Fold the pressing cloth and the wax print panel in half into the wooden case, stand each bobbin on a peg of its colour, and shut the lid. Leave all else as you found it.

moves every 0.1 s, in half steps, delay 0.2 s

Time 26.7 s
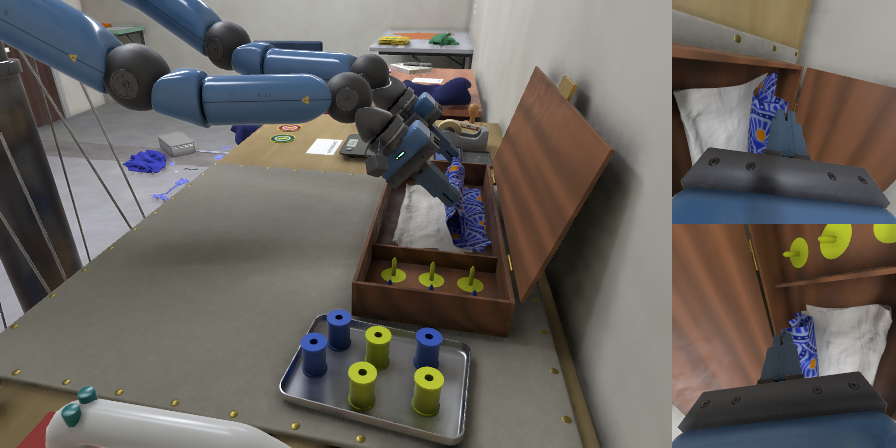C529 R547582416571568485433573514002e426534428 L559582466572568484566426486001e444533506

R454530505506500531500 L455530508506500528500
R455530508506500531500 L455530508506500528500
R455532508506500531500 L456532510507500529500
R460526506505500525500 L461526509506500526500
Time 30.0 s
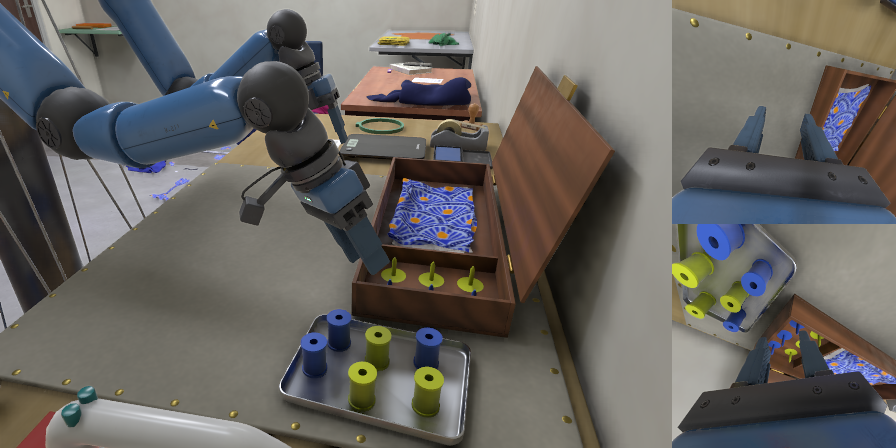C529 R511582371546589500457522588042e412545404 L496579478535594492591465480049e416562514

R477502429515532492500 L441500509
R478502427515532492500 L442500512501500498500
R481502429515530492500 L442498512
R481502433514528491500 L445498509
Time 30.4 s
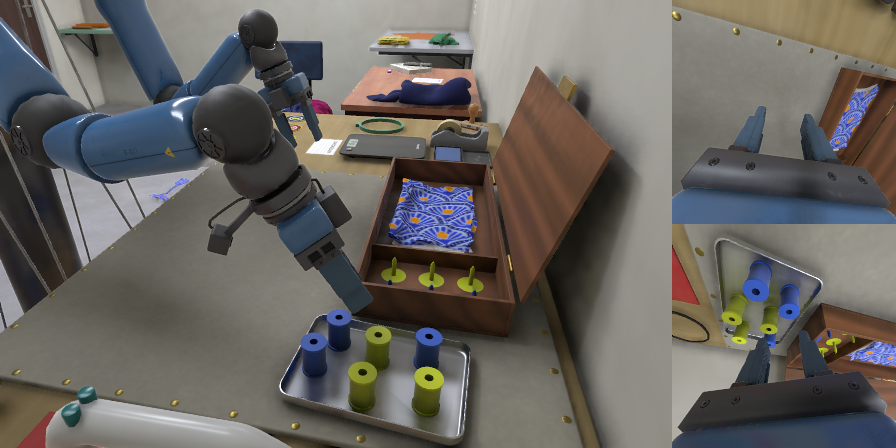C529 R506582355552585499482512598042e408545397 L483578480536593492591463480049e406568518

R483500439513528493500 L450498509498500499500
R486502454510522494500 L462500507
R491500470506514497500 L477500506
R494500486 L489500503
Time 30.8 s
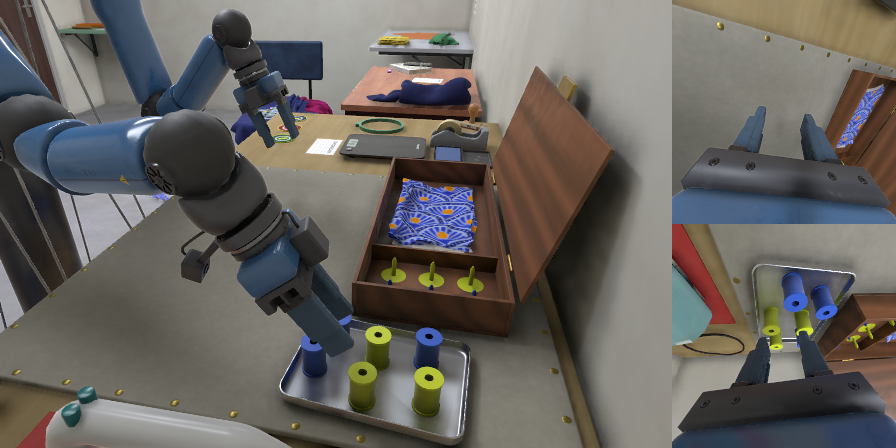C529 R502583341556583496504502600042e405544390 L471578482538592491590461480049e397572521

hold
hold
hold
R500500500
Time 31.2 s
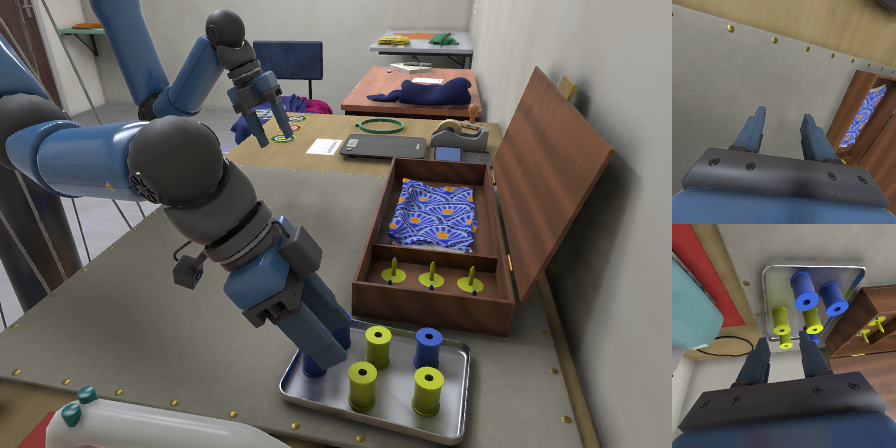C529 R501583338557582495508500600042e405543389 L469578483537592491590462480049e394573522

R496500498 L499498497 B500500501
R492500494500502500500 L499498493501502498500 B500500503
R489500487 L498500490 B500500505
R484498483500504500500 L499500486500504500500 B500500507
R479498480 L499500481 B500500510
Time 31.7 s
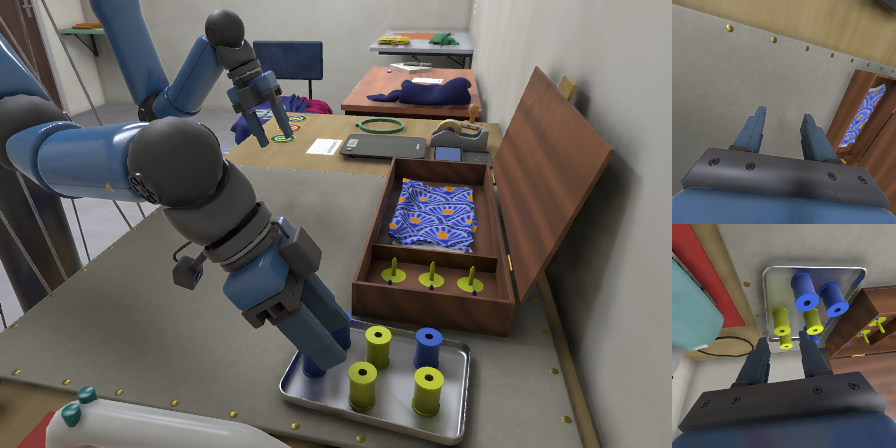C529 R501583338557582495508500600042e405544389 L469578483538592492590461480049e394573522

R475500475500504500500 L500500479500504500500 B500500512
R471498469500506500500 L499498477500506500500 B500500513
R468500467500506500500 L498498474500508500500 B500500515
R462500464500506500500 L498500470500508500500 B500500517
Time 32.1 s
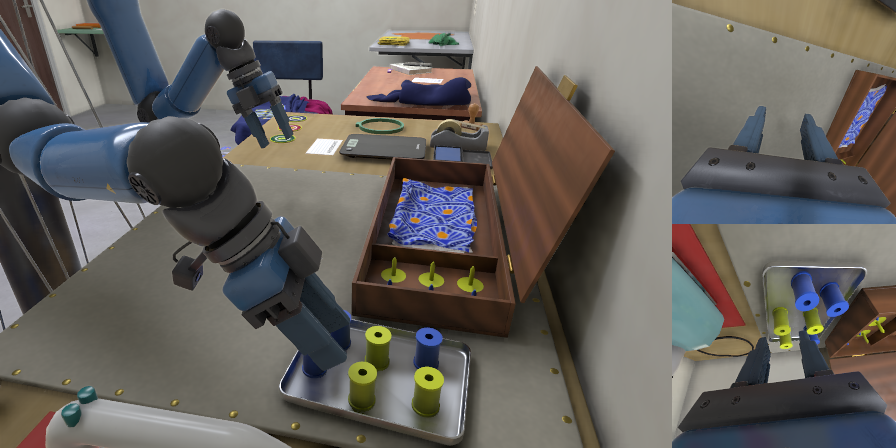C529 R501583337557582495508500600042e405545389 L469578483538592492590461480049e394572522

R460500460500508500500 L497500467500506500500 B500500518
R458498455500508500500 L498498465500508500500 B500500519
R457498454500508500500 L497498462498508499500 B500500521
R454500455500510500500 L496500461498508499500 B500500522
